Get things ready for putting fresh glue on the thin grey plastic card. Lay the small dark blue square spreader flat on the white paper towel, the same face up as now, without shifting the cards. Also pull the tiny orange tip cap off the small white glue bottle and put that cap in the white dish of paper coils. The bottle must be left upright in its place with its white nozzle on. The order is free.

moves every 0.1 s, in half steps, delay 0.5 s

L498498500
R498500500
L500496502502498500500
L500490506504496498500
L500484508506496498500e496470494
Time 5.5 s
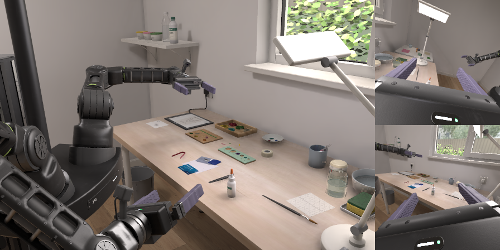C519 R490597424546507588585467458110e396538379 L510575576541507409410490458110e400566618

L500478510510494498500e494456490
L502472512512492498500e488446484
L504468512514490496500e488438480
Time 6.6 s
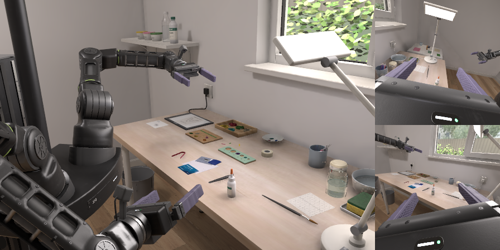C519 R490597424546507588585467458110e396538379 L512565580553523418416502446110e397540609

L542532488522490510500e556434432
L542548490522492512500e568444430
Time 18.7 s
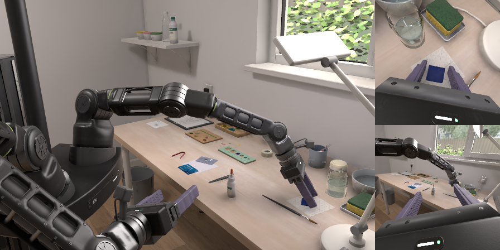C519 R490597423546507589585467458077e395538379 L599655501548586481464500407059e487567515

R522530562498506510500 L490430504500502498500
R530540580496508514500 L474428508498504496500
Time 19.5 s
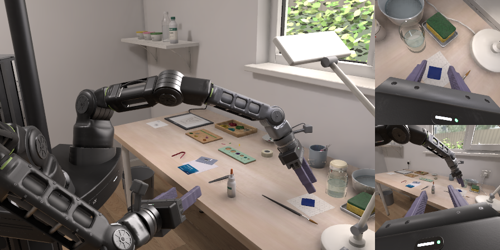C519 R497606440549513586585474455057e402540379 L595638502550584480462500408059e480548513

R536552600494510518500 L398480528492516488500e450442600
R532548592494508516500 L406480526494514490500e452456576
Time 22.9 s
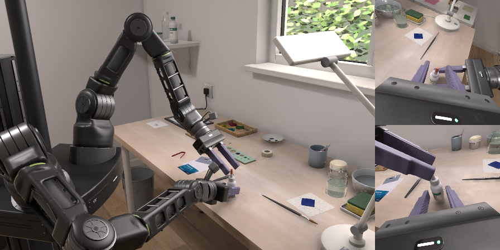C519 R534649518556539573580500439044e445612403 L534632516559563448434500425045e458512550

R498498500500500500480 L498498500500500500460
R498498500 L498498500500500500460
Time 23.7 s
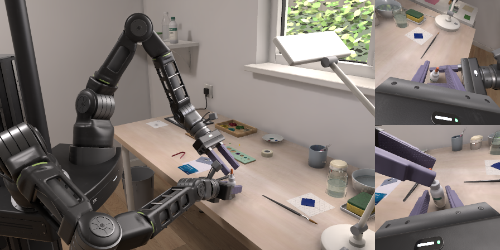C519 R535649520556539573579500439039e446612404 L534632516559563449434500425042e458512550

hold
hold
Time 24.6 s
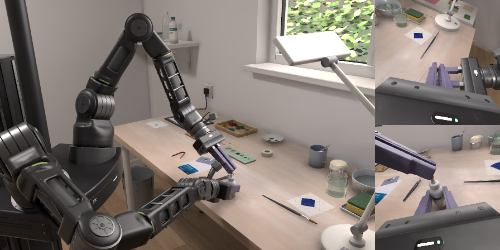C519 R535649520556539573579500439029e446612404 L534632516558563449434500425007e458512551

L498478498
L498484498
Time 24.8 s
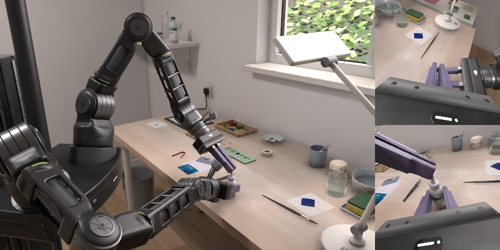C519 R535649520556539573580500439029e446612404 L534631516558563449434500425007e457512551

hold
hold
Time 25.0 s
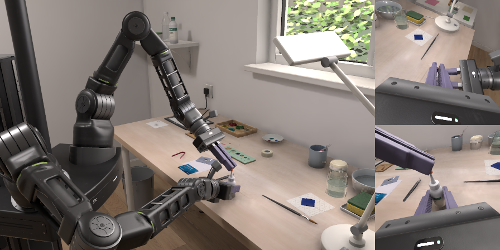C519 R535649520556539573579500439029e446612404 L534628516559563449434500425008e454510553

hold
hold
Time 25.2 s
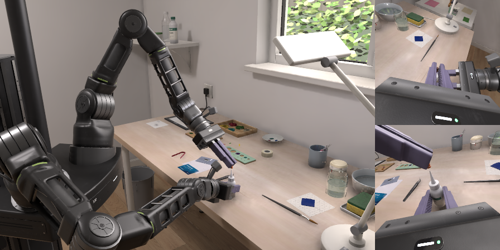C519 R535649520556539573579500439029e446612404 L534626516559563449434500425008e452509554

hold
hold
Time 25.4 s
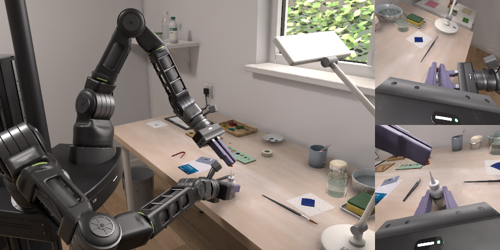C519 R535649520556539573579500439029e446612404 L534625516558563449434500425009e451509555

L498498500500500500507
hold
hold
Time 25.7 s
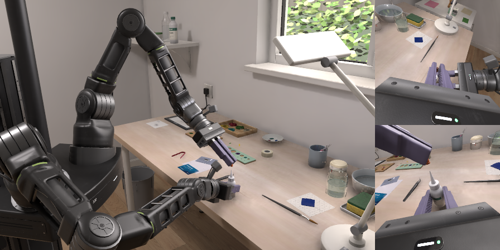C519 R535649520556539573579500439029e446612403 L534625516558563449434500425009e451509554

hold
hold
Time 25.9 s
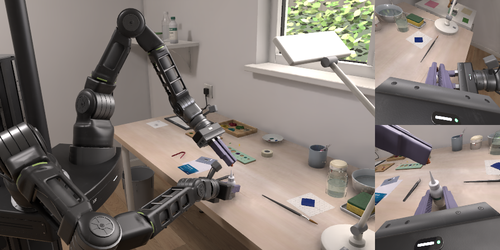C519 R535649520556539573579500439029e446612403 L534625516558563449434500425007e451509554

hold
hold
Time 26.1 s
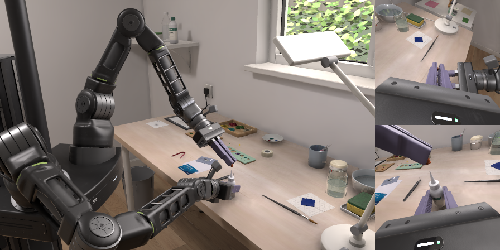C519 R535649520556539573579500439029e446612403 L534625516558563449434500425007e451509555

R498498500500500500529 L506498514500496500500
L516498530500492500500
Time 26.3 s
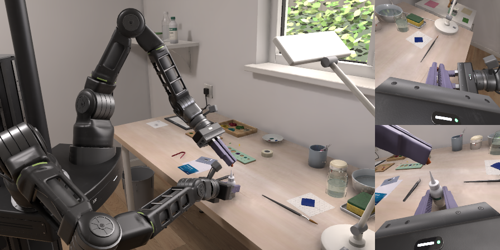C519 R535649520556539573579500439029e446612403 L534625516558563449434500425007e451509555

L528500550500486500500
L536500568502480500500
L544500586502474500500
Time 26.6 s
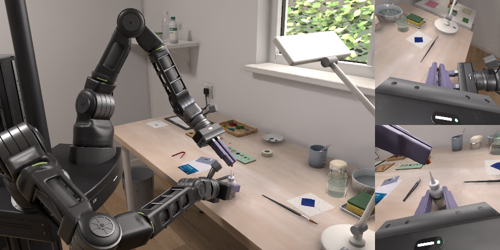C519 R535649520556539573579500439029e446612403 L534625516558563449434500425007e451509555

L550500594500472500500
L554500598500472500500
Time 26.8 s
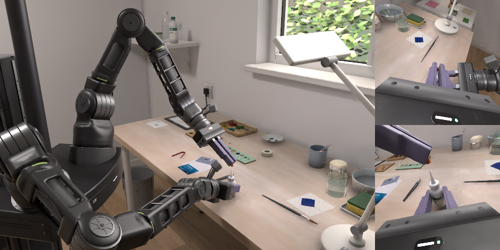C519 R535649520556539573579500439030e446612404 L535625518559563450436500423007e451509555

R498498498 L554498600500470500500e522514496
R492496490 L552498600500470500500
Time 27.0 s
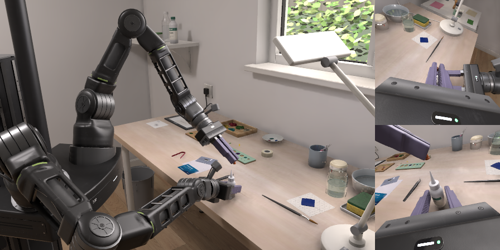C519 R535649520556539573579500439048e446612404 L538625524562563453440500420007e452510556

R484494480 L552498598502470500500
R474490466e472500470 L550500600502470500500
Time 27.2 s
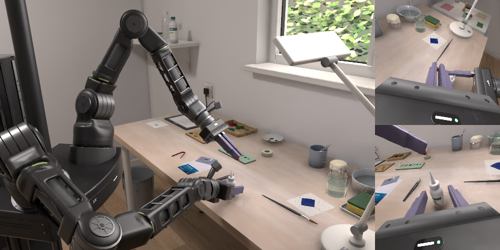C519 R535649520556539573579500439058e446612404 L544626534566563460449500414007e454511557

R464484456e464494458 L550500600502470500500
R458474448 L552498600500470500500
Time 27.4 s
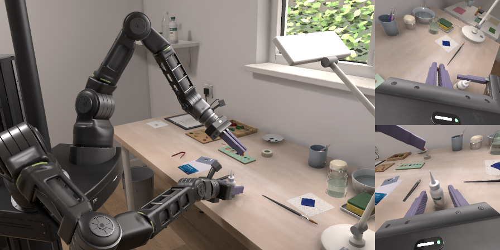C519 R535649520556539573579500439058e446612403 L550626545570564467458499409007e456513557

R456468446 L550498598500470500500
R460464452 L550498600502470500500
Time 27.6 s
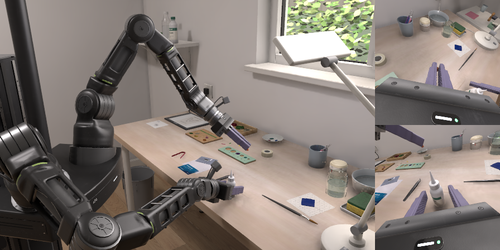C519 R534648518556539573579500439058e444612401 L556626556573564475468499405007e459515557

R468466462 L550498598502470500500
R476474472 L550500600500470500500
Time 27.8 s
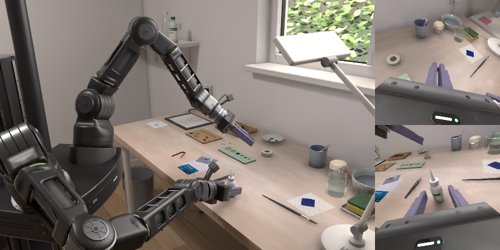C519 R531647514556539573579500439058e440612397 L562626567575564483479499402007e463517557

R484482482 L550498600500470500500e536544512
R492492492 L550498600502470500500e536550512
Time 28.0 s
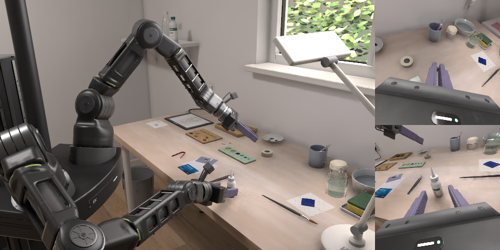C519 R526644508556539573579500439058e435609391 L568626578576564492490499401007e466520558

R496496498 L550498600502470500500e536556514
L550500600500470500500e544570504
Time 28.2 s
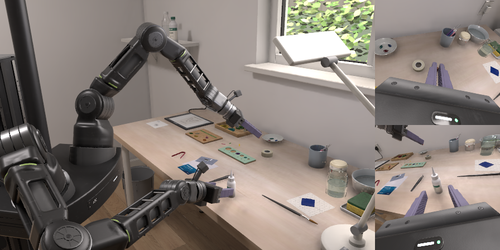C519 R522641503556539573579500439058e432605386 L573627589576565500501499400007e469524559

L548502598500472500500
L546518588502474500500
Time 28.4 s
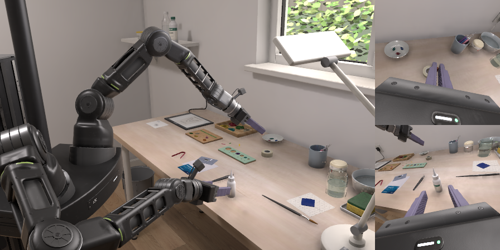C519 R520638501556539573579500439058e430603384 L579627600575565509512499401007e473529561

L540536574502478500500
L528554552502486498500
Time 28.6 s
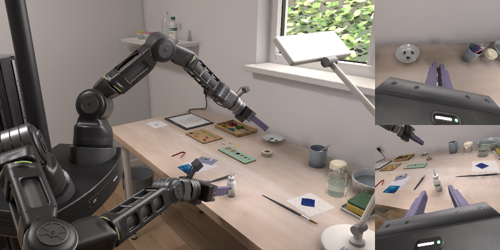C519 R520638500556539573579500439058e430603384 L584627611574565517523500403007e477535563

L518560532502494498500
L510550516
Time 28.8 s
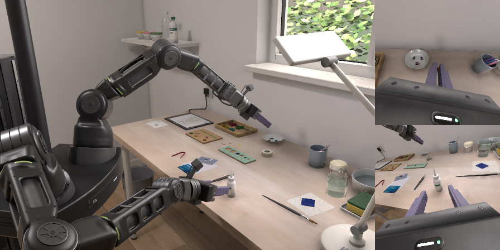C519 R520638500556539573579500439058e430602384 L590628623571566525534499406007e482544562

L504534506
L500514502
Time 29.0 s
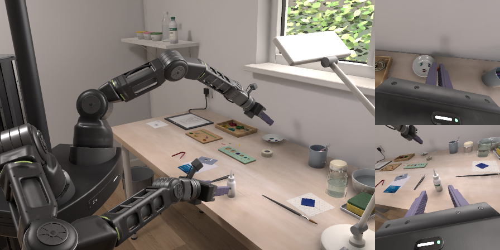C519 R520638500556539573579500439058e430602384 L595631632568566531542500409007e487557562

hold
L498498498
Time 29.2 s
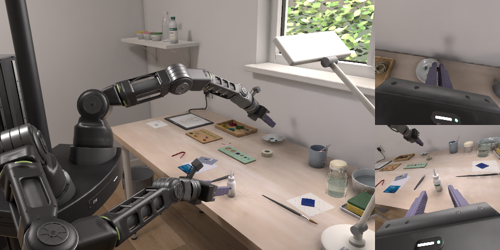C519 R520638500556539573579500439058e430602384 L597637637567566534546500411007e488566565

hold
hold
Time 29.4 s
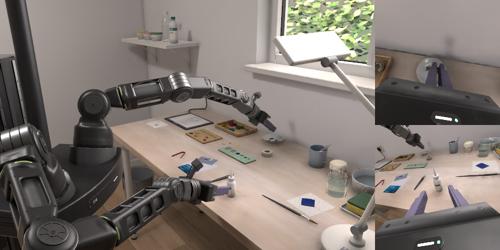C519 R520638500556539573579500439058e430602384 L598643639567566535546500411007e488571567

L496506504
L496518508
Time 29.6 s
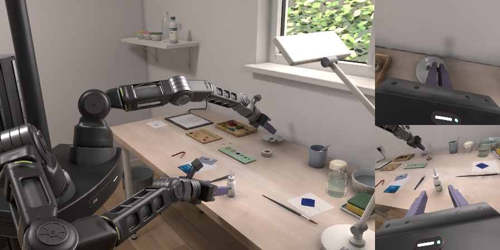C519 R520638500556539573579500439058e430602384 L599644639567566535546500411007e488572567

L498528510502500498500
L500530508
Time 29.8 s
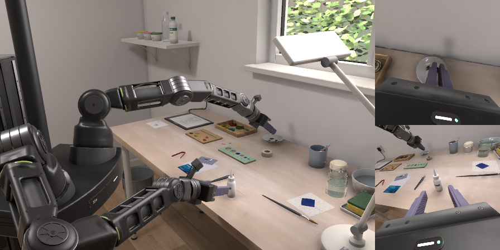C519 R520638500556539573579500439058e430602384 L599644639567566535546500411007e488572568

L500526504500500498500
L498516502
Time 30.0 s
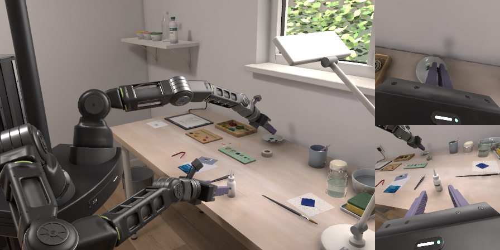C519 R520638500556539573580500439058e430602384 L599644639567566535546500411007e488573568

L496506498
hold
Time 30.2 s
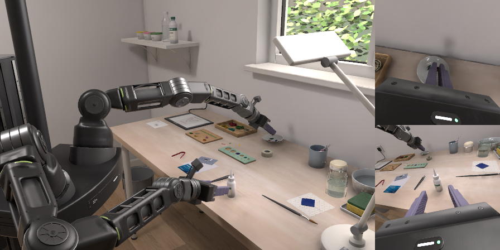C519 R520638500556539573579500439058e430602384 L599647640567566535546500411007e488576570

hold
hold
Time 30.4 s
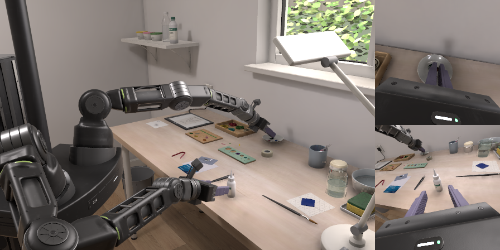C519 R520638500556539573579500439058e430602384 L599651641567565535546500411007e487580571

hold
hold
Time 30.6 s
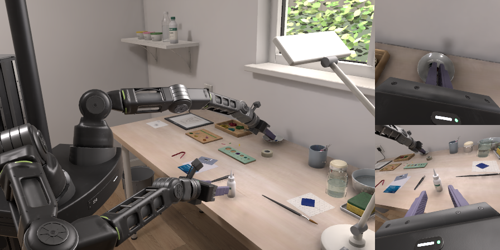C519 R520638500556539573579500439058e430602384 L599653641567565535546500411007e487581571

L498494498
hold
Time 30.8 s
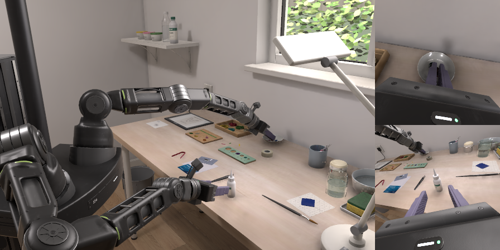C519 R520638500556539573579500439058e430602384 L599653641567565535546500411007e487581571

hold
L496496500
hold
L496496498500500500517
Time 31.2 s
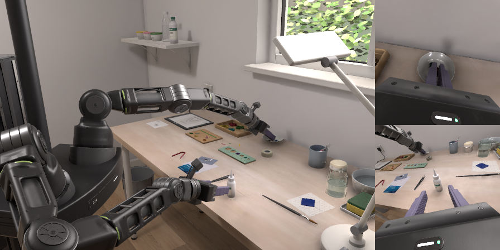C519 R520638500556539573579500439058e430602384 L599653641567565535546500411007e487580571

L498498498
L498500498
hold
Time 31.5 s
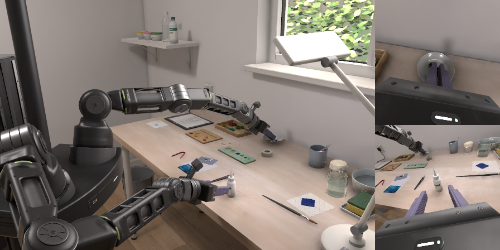C519 R520638500556539573579500439058e430602384 L599652641567565535546500411007e487580571

hold
hold
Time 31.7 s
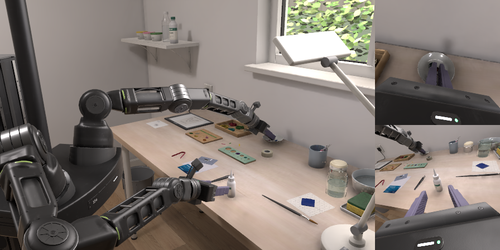C519 R520638500556539573579500439058e430602384 L599652641567565535546500411007e487580571

hold
hold
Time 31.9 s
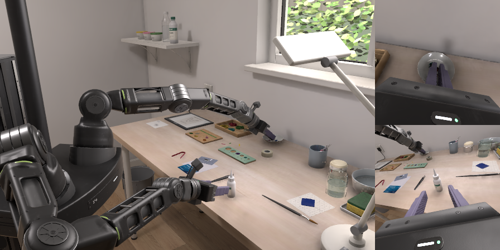C519 R520638500556539573579500439058e430602384 L599652641567565535546500411007e487581571

hold
hold
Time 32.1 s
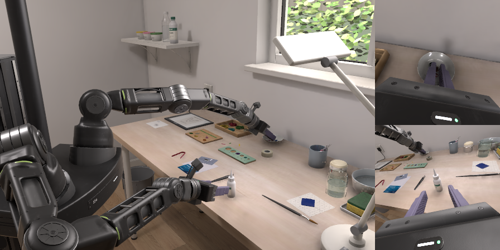C519 R520638500556539573579500439058e430602384 L599653641567565535546500411020e487581571

L498494498
L496482498
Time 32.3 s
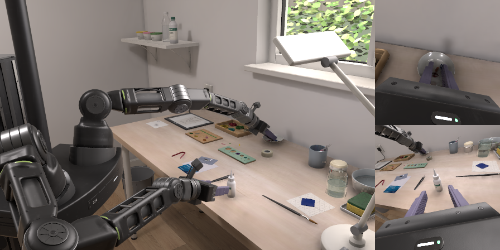C519 R520638500556539573579500439058e430602384 L599653641567565535546500411024e487581571

L496468498
L494448496
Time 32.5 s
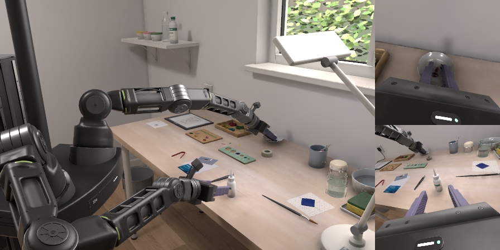C519 R520638500556539573579500439058e430602384 L599653641567565535546500411024e487581571

L488434494
L476422490
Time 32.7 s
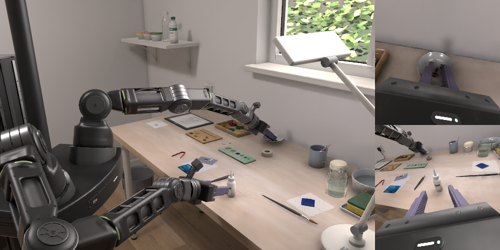C519 R520638500556539573579500439058e430602384 L599653641567565535546500411024e487581571

L466420484e494404468
L460430478
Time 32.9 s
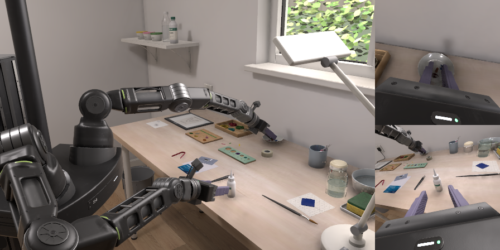C519 R520638500556539573579500439058e430602384 L599650641567565535546500411024e487577570

L458446478
L466462484
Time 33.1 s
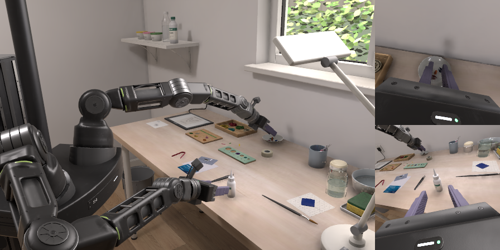C519 R520638500556539573579500439058e430602384 L598643641568565535546500411024e488570569

L476476490
L486488494
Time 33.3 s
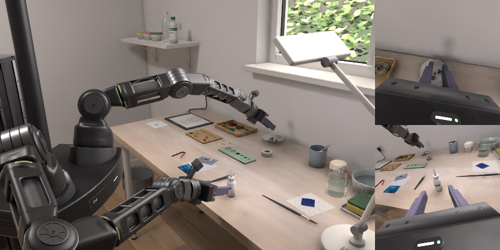C519 R520638500556539573580500439058e430602384 L595634639568565535546500411024e487559565

hold
hold
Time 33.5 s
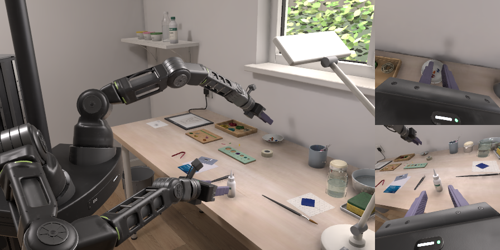C519 R520638500556539573580500439058e430602384 L590628637568565535546500411024e485549563

hold
L498498498
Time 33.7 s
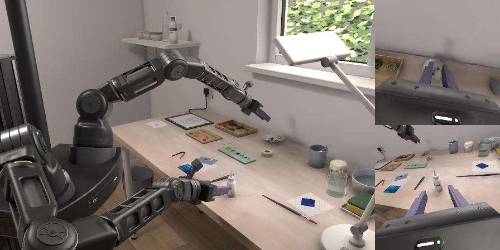C519 R520638500556539573580500439058e430602384 L588625636568565535546500411024e483545563

hold
hold
